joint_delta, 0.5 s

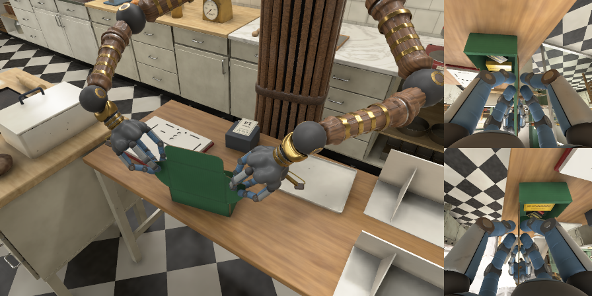R joints 50 73 -99 70 116 -66 -128, 767 -246 176, -3 62 -79, -73 52 44, 20, tips 0 -20 179, 20 0 179, 0 19 179, -20 0 179. L joints 43 59 -88 87 86 -62 -91, 744 46 176, 8 -61 -79, 62 65 -44, 19, tips 0 20 179, 20 0 179, 0 -19 179, -19 0 179. Torso joints 518. Base. Camera 1333 276 863, -69 -33 -65, -41 91 -3

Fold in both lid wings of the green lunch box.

R523496480546484559631500i500500500m500500500r500500500 L510481491526448523639499i500500500r500500500 B500500500
